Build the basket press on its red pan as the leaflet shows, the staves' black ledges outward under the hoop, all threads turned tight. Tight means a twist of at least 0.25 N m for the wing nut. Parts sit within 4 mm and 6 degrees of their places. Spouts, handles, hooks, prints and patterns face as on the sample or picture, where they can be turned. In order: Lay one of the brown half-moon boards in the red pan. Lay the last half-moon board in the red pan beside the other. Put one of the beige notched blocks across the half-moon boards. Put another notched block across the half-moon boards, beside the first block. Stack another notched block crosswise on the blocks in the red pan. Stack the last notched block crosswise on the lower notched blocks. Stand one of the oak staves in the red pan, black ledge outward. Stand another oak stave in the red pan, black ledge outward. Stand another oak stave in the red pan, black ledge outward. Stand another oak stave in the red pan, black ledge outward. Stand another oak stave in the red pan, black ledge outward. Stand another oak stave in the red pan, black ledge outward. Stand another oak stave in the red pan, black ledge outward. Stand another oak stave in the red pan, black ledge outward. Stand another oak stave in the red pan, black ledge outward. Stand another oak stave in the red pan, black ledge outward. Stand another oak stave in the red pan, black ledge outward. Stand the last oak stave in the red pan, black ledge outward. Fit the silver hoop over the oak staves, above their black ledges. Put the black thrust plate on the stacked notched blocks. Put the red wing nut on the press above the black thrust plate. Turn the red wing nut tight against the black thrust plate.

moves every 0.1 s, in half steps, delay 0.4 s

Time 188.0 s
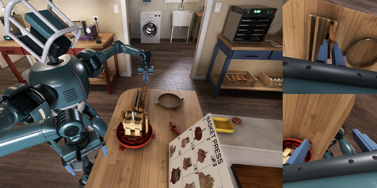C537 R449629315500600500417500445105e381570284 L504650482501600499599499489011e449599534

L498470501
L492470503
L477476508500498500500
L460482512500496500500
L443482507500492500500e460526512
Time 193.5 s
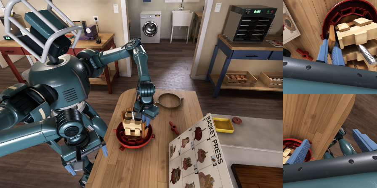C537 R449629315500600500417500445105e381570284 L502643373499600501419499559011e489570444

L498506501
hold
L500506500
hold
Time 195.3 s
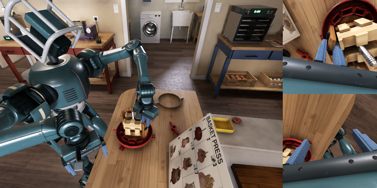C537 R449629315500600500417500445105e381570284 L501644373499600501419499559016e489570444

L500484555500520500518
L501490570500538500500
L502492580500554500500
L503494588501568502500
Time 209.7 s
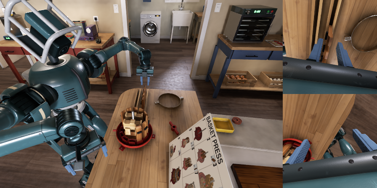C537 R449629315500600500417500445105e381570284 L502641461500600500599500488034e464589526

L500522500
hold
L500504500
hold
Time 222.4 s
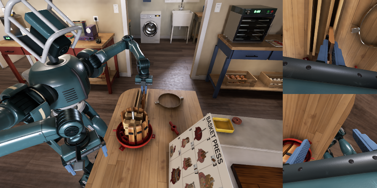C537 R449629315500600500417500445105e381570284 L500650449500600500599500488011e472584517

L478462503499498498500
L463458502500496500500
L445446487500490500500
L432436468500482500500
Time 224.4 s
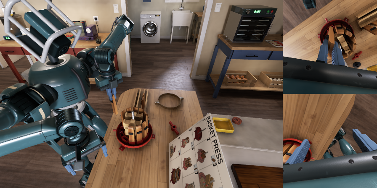C537 R449629315500600500417500445105e381570284 L461612383500600501574499567011e474543455

L530554483500498500500
L518532492500498500500
L509514497
hold
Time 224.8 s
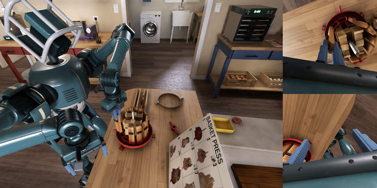C537 R449629315500600500417500445105e381570284 L468628367500600501560499580011e476551438

hold
hold
L501502502
L503504503
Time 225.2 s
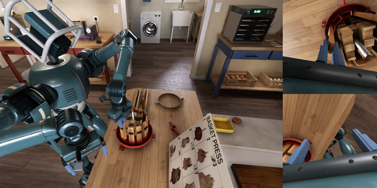C537 R449629315500600500417500445105e381570284 L473636365500600501559500581011e479556435

L504506505498500501500
L504506505
L504506505
L504506505498502501500
L502506506
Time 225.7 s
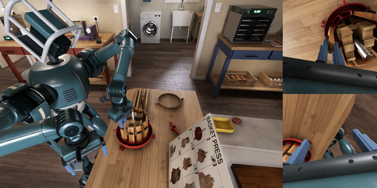C537 R449629315500600500417500445105e381570284 L473637365500600500559500581011e479556435

L502506506
L503508503
L503510501
L500510500
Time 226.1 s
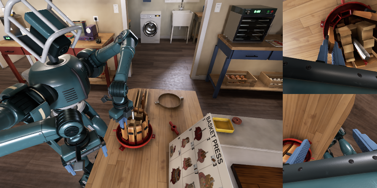C537 R449629315500600500417500445105e381570284 L474638366499600499559501580011e480557437

L498510501
L500510500
L500510500
L500508500
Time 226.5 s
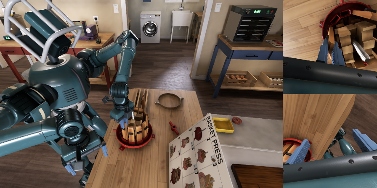C537 R449629315500600500417500445105e381570284 L475640367499600499559501580011e480557437

L500508500
L500510500
L500512500
L500510500
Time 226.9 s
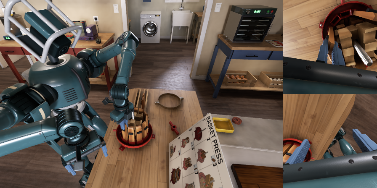C537 R449629315500600500417500445105e381570284 L474643367499600499559501580011e481558437

L500510500
L500508500
hold
hold
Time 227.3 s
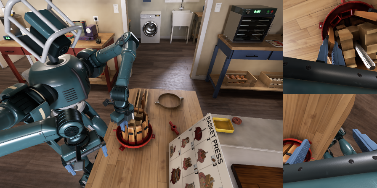C537 R449629315500600500417500445105e381570284 L474645367499600499559501580011e481559436

L500500500
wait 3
L500500500500500500510
L500500500500500500508
hold
hold
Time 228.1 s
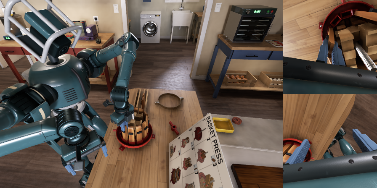C537 R449629315500600500417500445105e381570284 L474645367499600499559501580011e481560436

L500496500
L500488500
L500476500
L500462500
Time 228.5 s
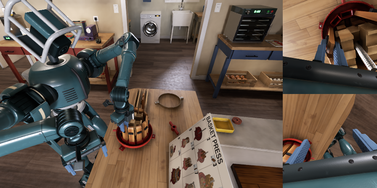C537 R449629315500600500417500445105e381570284 L474645367499600499559501580019e481560436

L501452504
L503450509500502500500
L507452521500506500500
L514456540500514500500
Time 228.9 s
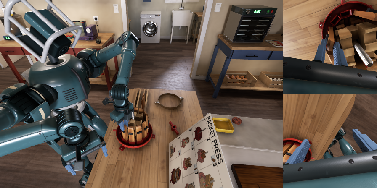C537 R449629315500600500417500445105e381570284 L474642367499600499559501580019e481558437

L521462561500522500515
L529470583500534500500
L534478600500544500500
L538486610500550500500e509512613
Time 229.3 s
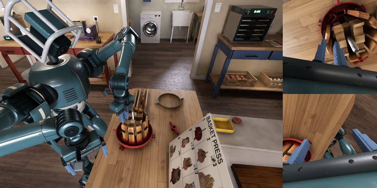C537 R449629315500600500417500445105e381570284 L475631371500600499562501578019e480554442

L539496613502552499500e503518613
L540502615502552499500e498530613
L540508615502552499500e492540613
L540514615502552499500e484544607
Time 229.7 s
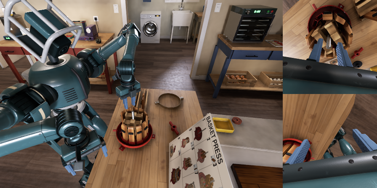C537 R449629315500600500417500445105e381570284 L482625390499600498582501558034e483553461

L538522612503550501500e477550601
L534532605503544501500e474552589
L531542591502534499500e475554574
L523552566502522499500e481544551
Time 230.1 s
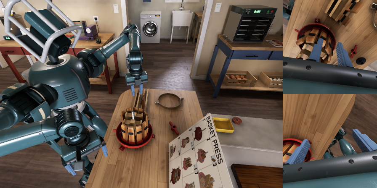C537 R449629315500600500417500445105e381570284 L491625415500600499598500521034e482560487

L514552542502510499500e489530529
L506538519
L503524508500500500500
L501512502
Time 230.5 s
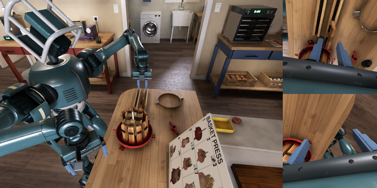C537 R449629315500600500417500445105e381570284 L498633437500600499600500492034e477571508

hold
hold
L499506498
L499516498499500498500
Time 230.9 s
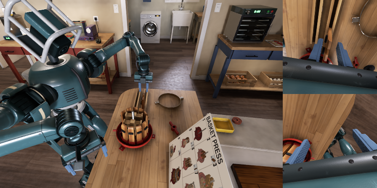C537 R449629315500600500417500445105e381570284 L499641441499600500599501489034e475576512

L499532498
L500540500
L500536500
L500522500
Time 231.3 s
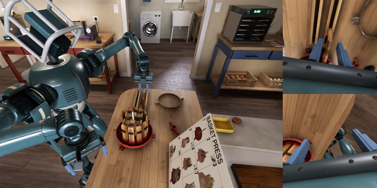C537 R449629315500600500417500445105e381570284 L499642441500600500599500489034e476577512

L500510500
L500504500
hold
L500500500500502500466
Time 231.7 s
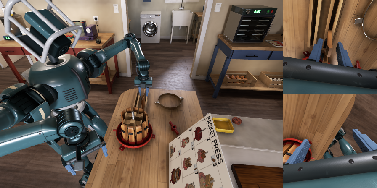C537 R449629315500600500417500445105e381570284 L499650441500600500599500489034e477579511

hold
hold
hold
hold
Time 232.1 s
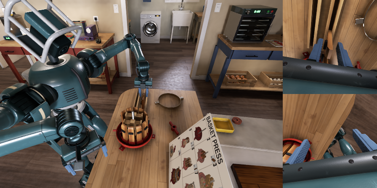C537 R449629315500600500417500445105e381570284 L499650441500600500599500489034e477580511

hold
hold
hold
L500488500
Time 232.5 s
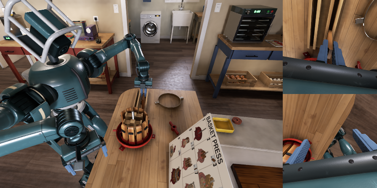C537 R449629315500600500417500445105e381570284 L499650441500600500599500488011e477580511

L500476500
L498470501
L492468503
L477474506502498499500e487490513
L460478505502496499500e486490513
L439478495500494500500e488488508
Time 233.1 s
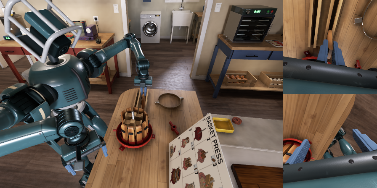C537 R449629315500600500417500445105e381570284 L499647441500600500599500488011e477579511

L425476479500490500500
L415476455500482500500
L411476433500478500500
L416478417499476503500e534434408
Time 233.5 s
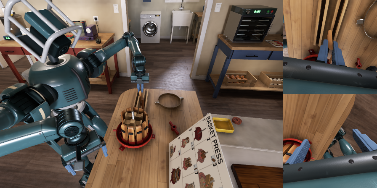C537 R449629315500600500417500445105e381570284 L493641442501600500600499490011e474577514

L421482406499474503500e532430385
L429486398498474501500e525436371
L436488393498474501500e516444361
L446490387498474501500e505456361
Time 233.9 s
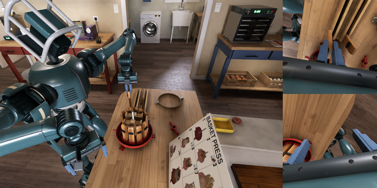C537 R449629315500600500417500445105e381570284 L474636430501600501600499504011e477570507

L457494381499474503500e498472363
L481502384499476503500e495490379
L507508392498482501500
L531514411498488501500
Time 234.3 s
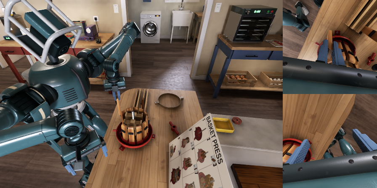C537 R449629315500600500417500445105e381570284 L459633408501600501597499524011e482555479

L545518434498492501500
L541514459
L528508478497500499500
L516504490
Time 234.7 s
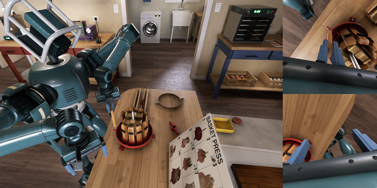C537 R449629315500600500417500445105e381570284 L456634385500600501592499539011e481552452

hold
hold
L500500500
hold
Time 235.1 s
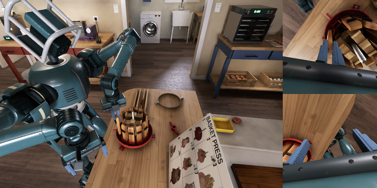C537 R449629315500600500417500445105e381570284 L464636377500600500591500541011e483557445

L503504501
L504508501
L505508502501500497500
L505508502
L505508502
L505510502500502500500
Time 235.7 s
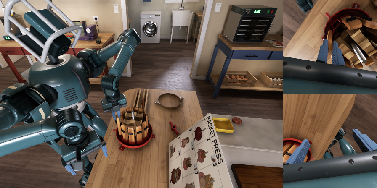C537 R449629315500600500417500445105e381570284 L464637377500600500591500541011e483557445

L503510501
L500510500
L500510500
L500510500
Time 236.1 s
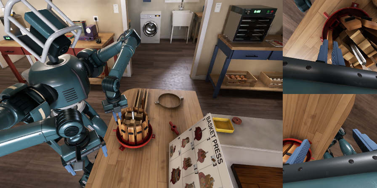C537 R449629315500600500417500445105e381570284 L466639377502600501591498541011e483558445

L500510500
L500510500
L500510500
L500510500
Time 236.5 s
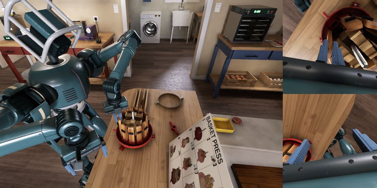C537 R449629315500600500417500445105e381570284 L466641378502600501592498540011e484559445

L500508500
L500508500
L500510500
L500510500
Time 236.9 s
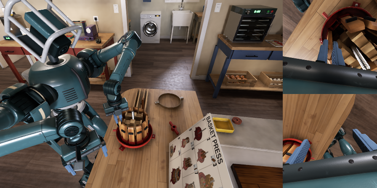C537 R449629315500600500417500445105e381570284 L466644378502600501592498540011e484560444

L498506501
hold
L500506500500500500500
hold
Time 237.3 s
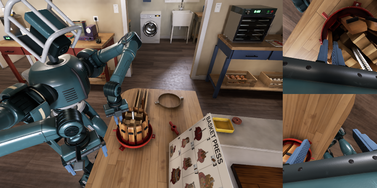C537 R449629315500600500417500445105e381570284 L466645378502600501592498540011e485561443

L500500500
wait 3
L500500500500500500510
L500500500500500500505
hold
L500492500
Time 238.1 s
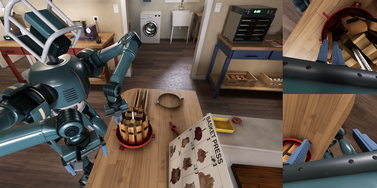C537 R449629315500600500417500445105e381570284 L466645378502600501592498540011e485561443

L500484500
L500470500
L501458502
L505460509
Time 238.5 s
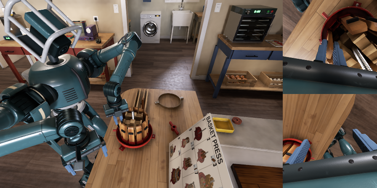C537 R449629315500600500417500445105e381570284 L466645378502600501592498540016e485561443

L512470517500502500500
L521478531500508500500
L531484547500512500518
L544490565501520502500
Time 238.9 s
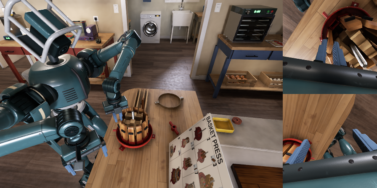C537 R449629315500600500417500445105e381570284 L466639378502600500592498540016e484558445

L554496583501530502500
L562502595501536502500e507522607
L564504601501538502500e498526611
L564508601501538502500e493534608
